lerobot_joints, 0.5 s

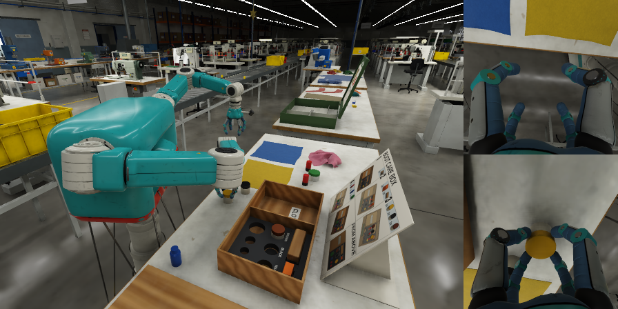R joints 88 6 -85 86 84 -78 -28, 337 90 44, 0 1 -100, -59 81 1, 43, tips 0 -27 123, 28 0 123, 0 29 123, -29 0 123. L joints 67 102 -67 116 -78 82 -32, 361 461 181, 0 1 -100, 47 -88 -1, 80, tips 0 47 123, 46 0 123, 0 -47 123, -46 0 123. Torso joints 446. Base. Camera 380 -735 616, -3 90 -43, 100 3 -1
{"right_j1.pos": 88.0, "right_j2.pos": 6.2, "right_j3.pos": -85.3, "right_j4.pos": 86.3, "right_j5.pos": 84.3, "right_j6.pos": -77.5, "right_j7.pos": -28.4, "right_grip.pos": 34, "right_thumb_x.pos": 0.0, "right_thumb_y.pos": -27.4, "right_thumb_z.pos": 123.4, "right_index_x.pos": 28.4, "right_index_y.pos": 0.0, "right_index_z.pos": 123.3, "right_middle_x.pos": 0.0, "right_middle_y.pos": 29.0, "right_middle_z.pos": 123.2, "right_ring_x.pos": -28.9, "right_ring_y.pos": 0.0, "right_ring_z.pos": 123.3, "left_j1.pos": 66.7, "left_j2.pos": 102.2, "left_j3.pos": -66.7, "left_j4.pos": 116.4, "left_j5.pos": -78.3, "left_j6.pos": 81.6, "left_j7.pos": -31.8, "left_grip.pos": 63, "left_thumb_x.pos": 0.0, "left_thumb_y.pos": 46.6, "left_thumb_z.pos": 123.0, "left_index_x.pos": 46.3, "left_index_y.pos": 0.0, "left_index_z.pos": 123.0, "left_middle_x.pos": 0.0, "left_middle_y.pos": -46.6, "left_middle_z.pos": 123.1, "left_ring_x.pos": -46.4, "left_ring_y.pos": 0.0, "left_ring_z.pos": 123.1, "t1.pos": 446.0, "forward.pos": 0.0, "left.pos": 0.0, "turn_left.pos": 0.0}

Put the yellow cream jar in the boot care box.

{"right_j1.pos": 88.0, "right_j2.pos": 6.2, "right_j3.pos": -85.3, "right_j4.pos": 86.3, "right_j5.pos": 84.3, "right_j6.pos": -77.5, "right_j7.pos": -28.4, "right_grip.pos": 19, "right_thumb_x.pos": 0.0, "right_thumb_y.pos": -15.8, "right_thumb_z.pos": 119.0, "right_index_x.pos": 12.7, "right_index_y.pos": 0.0, "right_index_z.pos": 117.8, "right_middle_x.pos": 0.0, "right_middle_y.pos": 13.4, "right_middle_z.pos": 117.9, "right_ring_x.pos": -13.8, "right_ring_y.pos": 0.0, "right_ring_z.pos": 117.8, "left_j1.pos": 66.7, "left_j2.pos": 102.2, "left_j3.pos": -66.7, "left_j4.pos": 116.4, "left_j5.pos": -78.3, "left_j6.pos": 81.5, "left_j7.pos": -31.8, "left_grip.pos": 64, "left_thumb_x.pos": 0.0, "left_thumb_y.pos": 47.1, "left_thumb_z.pos": 123.4, "left_index_x.pos": 46.7, "left_index_y.pos": 0.0, "left_index_z.pos": 123.0, "left_middle_x.pos": 0.0, "left_middle_y.pos": -46.9, "left_middle_z.pos": 123.1, "left_ring_x.pos": -47.1, "left_ring_y.pos": 0.0, "left_ring_z.pos": 123.1, "t1.pos": 446.0, "forward.pos": 0.0, "left.pos": 0.0, "turn_left.pos": 0.0}
